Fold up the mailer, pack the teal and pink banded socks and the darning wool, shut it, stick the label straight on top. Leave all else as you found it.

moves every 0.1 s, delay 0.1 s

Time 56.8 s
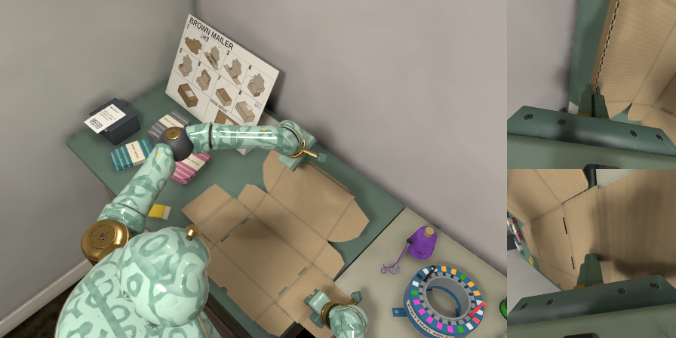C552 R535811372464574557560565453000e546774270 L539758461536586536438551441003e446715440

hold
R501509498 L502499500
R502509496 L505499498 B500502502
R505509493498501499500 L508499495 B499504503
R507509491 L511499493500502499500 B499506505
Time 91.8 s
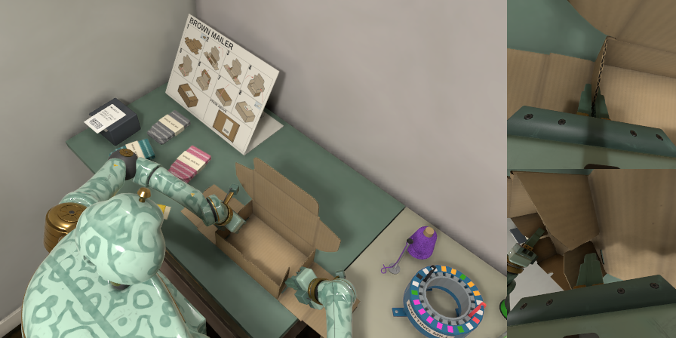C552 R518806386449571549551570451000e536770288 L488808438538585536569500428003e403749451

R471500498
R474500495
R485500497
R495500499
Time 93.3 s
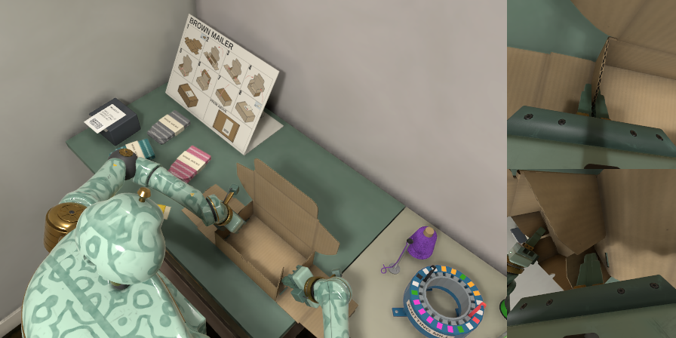C552 R524806383449571549551570451000e538767284 L488808438539585535568499427003e402749451

R554499479488501481510
R555500476482500477507
R553501468478500477500
R552502463476501478500
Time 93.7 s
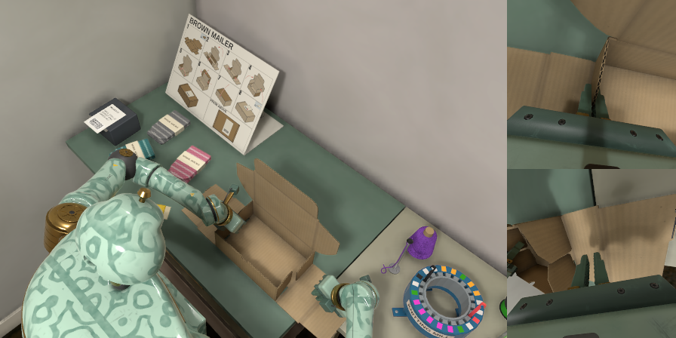C552 R550806369475593528568538437004e545757283 L488808438539585535568499427003e402749451

R550502462476501479508
R539507470480498482500
R526511482486496486500
R513508492492496492500
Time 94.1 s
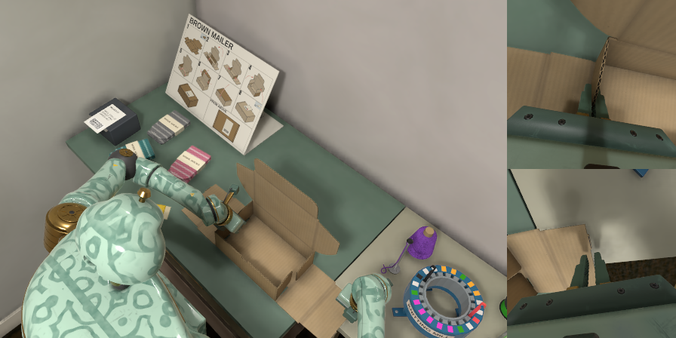C552 R566808356498600502574503433012e548752286 L488808438539585535568499427003e402749451

hold
hold
hold
R498503499500501500500
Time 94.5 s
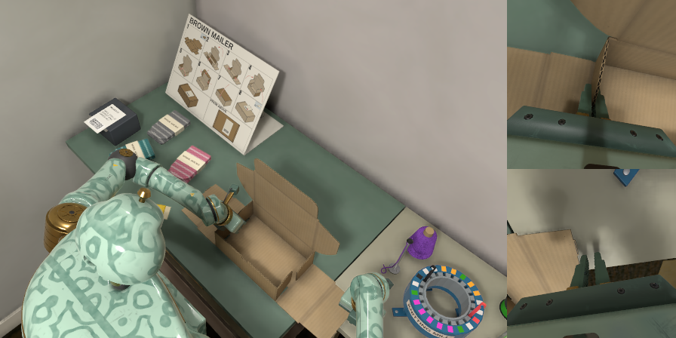C552 R568810355502600497575497434012e548752287 L488808438539585535568499427003e402749451

R497506497
R497507496500501500500
R497506496500502500500
R496506496
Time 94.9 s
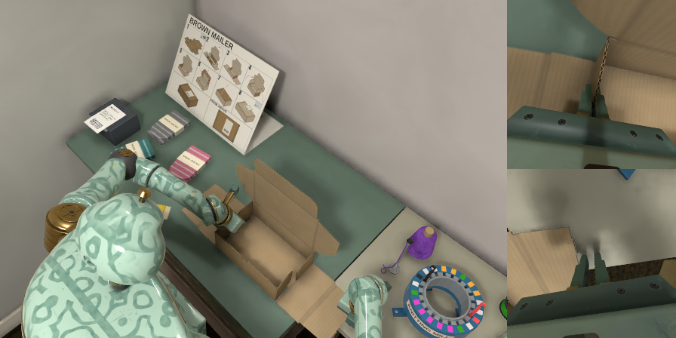C552 R566812353502600498574497433012e547753285 L488808438539585535568499427003e402749451

R496506497500501500500
R496503501
R494503503
R492502505
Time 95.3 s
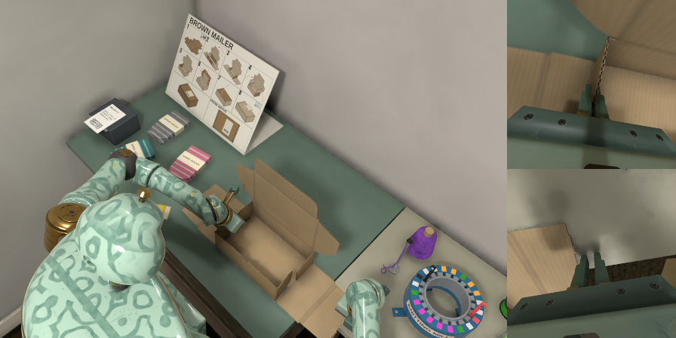C552 R565813353503600498573496432011e547753284 L488808438539585535568499427003e402749451

R492502507
hold
hold
R498502502
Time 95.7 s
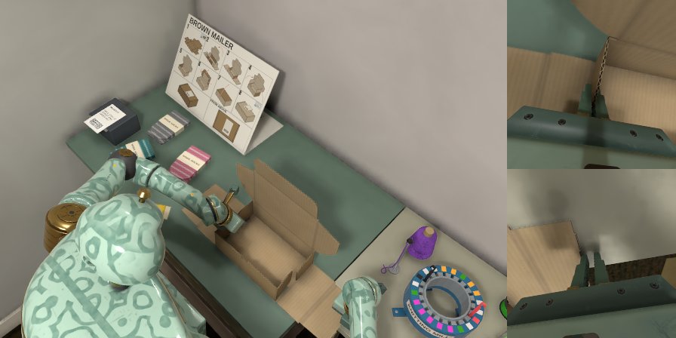C552 R564813354503600497573496432011e547753285 L488808438539585535568499427003e402749451

hold
R498502503
R496502504
R495502506
hold
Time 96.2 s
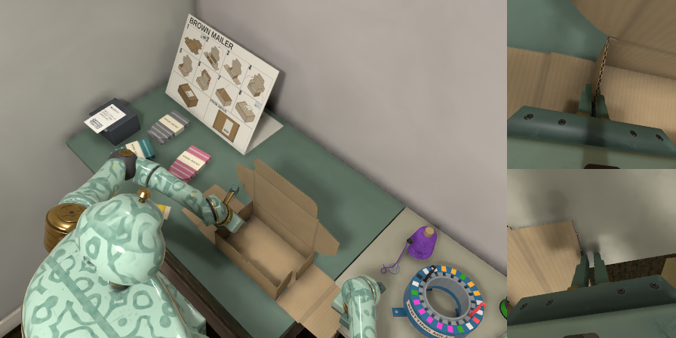C552 R563813354503600497573496432010e547753285 L488808438539585535568499427003e402749451

hold
hold
R497501503502500500500
R497496504508499493500
R496488504514500488500
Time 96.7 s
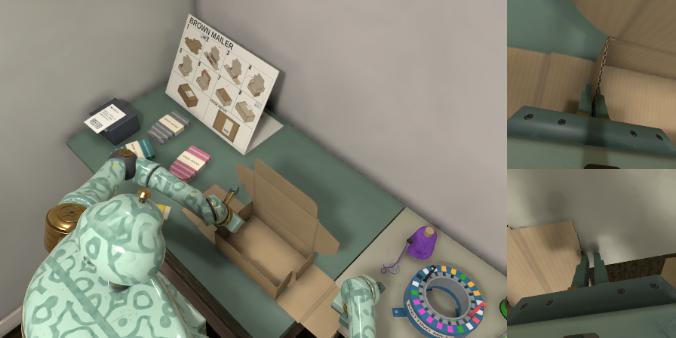C552 R563813355508600501573495432010e547753283 L488808438539585535568499427003e402749451

R494481505512506493500
R491478507507511501500
R488476512503507508500
R484475517500500513500
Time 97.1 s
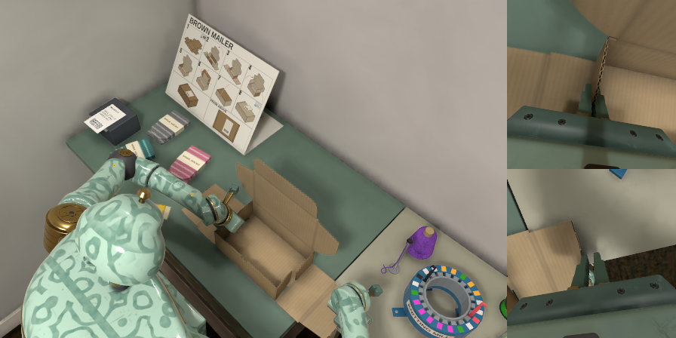C552 R561803356512599511565501424010e547750278 L488808438539585535568499427003e402749451

R477478521500495516500e504498520
R470483524502494517500
R465491527503496514500
R468498525503498509500
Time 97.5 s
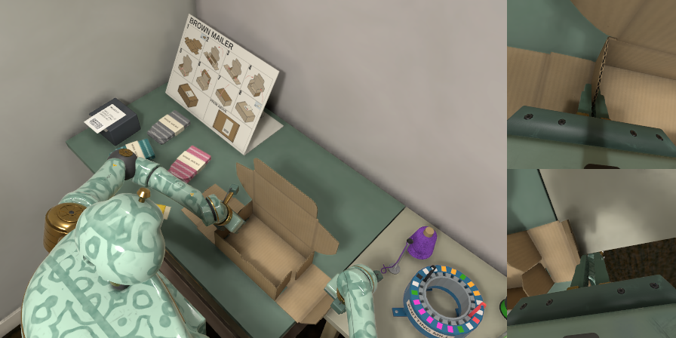C552 R551796364492599513568515428012e549749287 L488808438539585535568499427003e402749451

R483515513501499503500
R499531499498500498500
R507536493493500493500
R508533493490500490500
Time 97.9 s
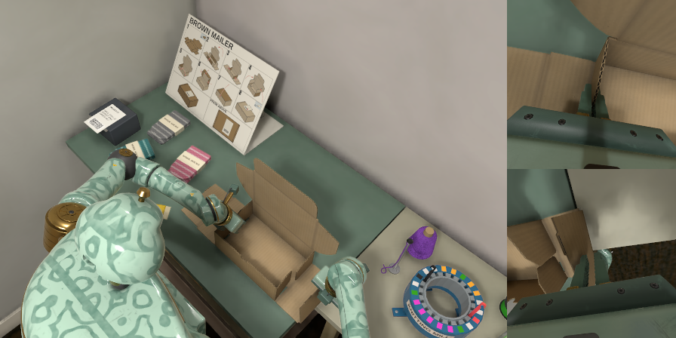C552 R546804368489599511569515429012e547754290 L488808438539585535568499427003e402749451

R504525497491500492500
R500517501495500495500
R497509504498500497500
R494502506
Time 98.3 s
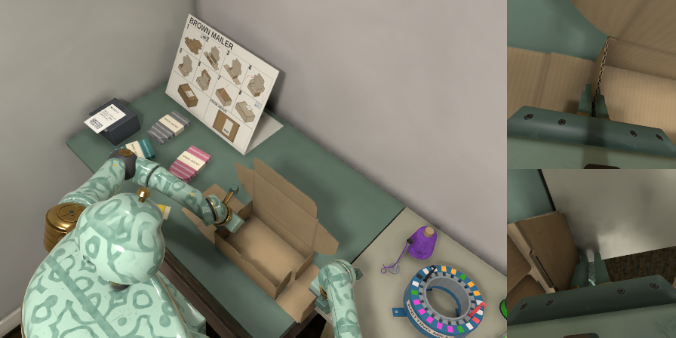C552 R547813367500600500569501428010e546757295 L488808438539585535568499427003e402749451

R494496506
R494489505
R494481506
R493478508e503494505
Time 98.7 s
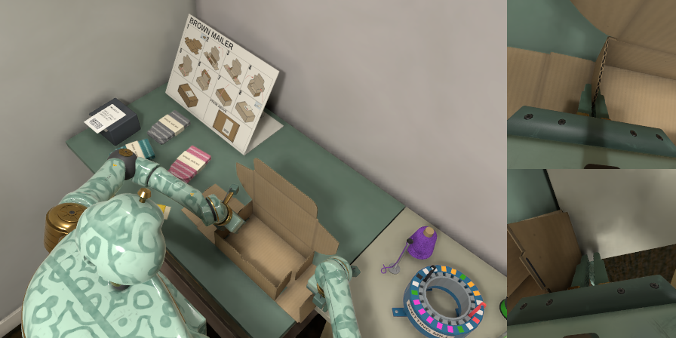C552 R546809368501600500569499428010e547755296 L488808438539585535568499427003e402749451

R490479510503500503500
R488480512507500507511
R487480513512500513500
R485479514517499517512
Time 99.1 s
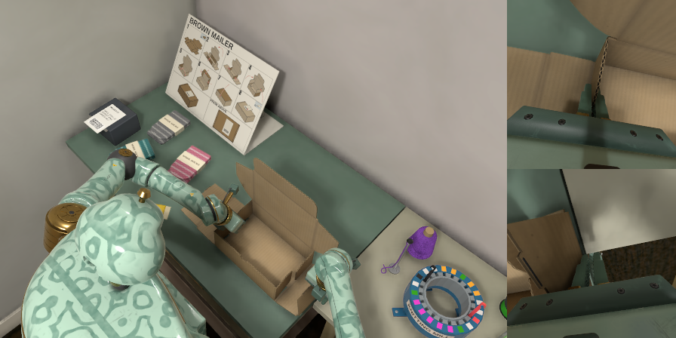C552 R544800371495600506569508428017e548752295 L487808439538585535569499427003e402749451

R486482514517500517500
R487486514515500516509
R487488514513500513500
R486491516511500510503
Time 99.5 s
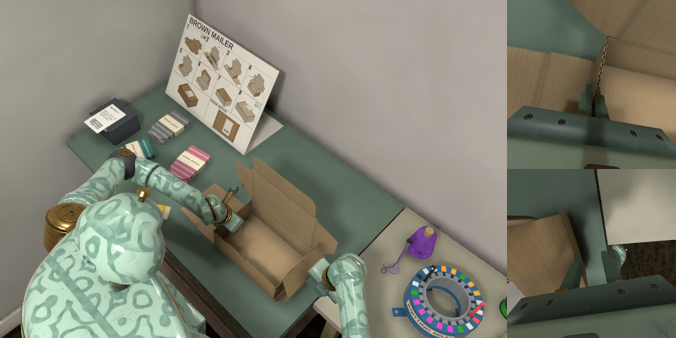C552 R537792377470590531563543435035e547755289 L487808438538585535569499427003e402749451

R483495519506500506500
R480497521
R479499522e496508520
R481501520501500500500e494509520
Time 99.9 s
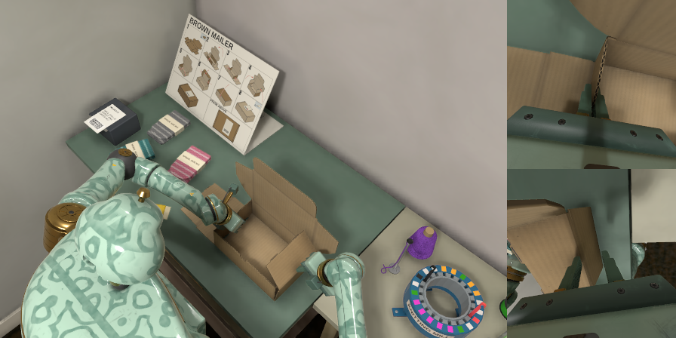C552 R530791385465587535561549438038e545758296 L487808438538585535569499427003e402749451

R488501513
R494502506
hold
R500502501
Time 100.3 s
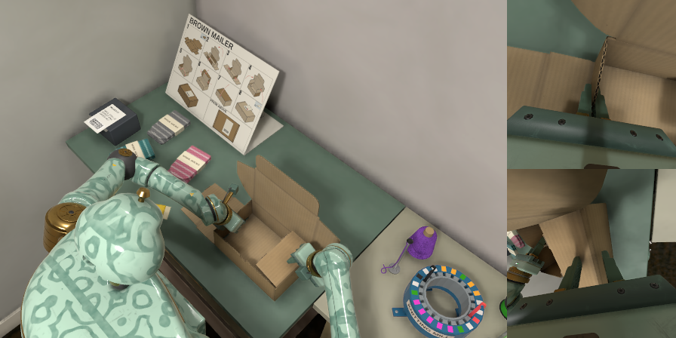C552 R526790389465587536560550438038e544759299 L487808438539585535568499427003e402749451

R499502501499500499504
R495505504494500495500
R493507506490500489500
R496509506491502483500
